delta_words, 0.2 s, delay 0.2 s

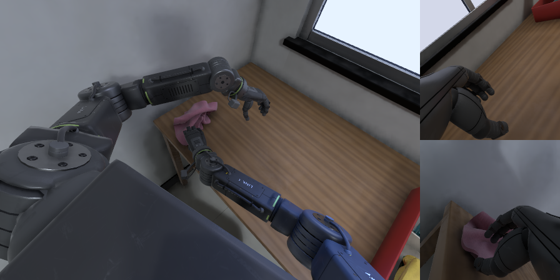R -78 588 377, -22 82 53, -32 -57 75, 32, tips 12 17 104, 18 62 105, 4 61 105, -11 62 102, -23 64 92. L 151 471 402, 18 98 -12, -94 14 -30, 44, tips 13 -11 105, 18 -67 105, 3 -67 105, -11 -68 102, -23 -70 92. Base. Head 32 57. Camera 613, 0 84 54, 100 0 0

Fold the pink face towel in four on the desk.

R left 2 up 6 away 5 close 1t500500500i500501500r500500500l500501500 L tipaway 0 open 1t500500500m500500500r500500500l500501500 B500500500
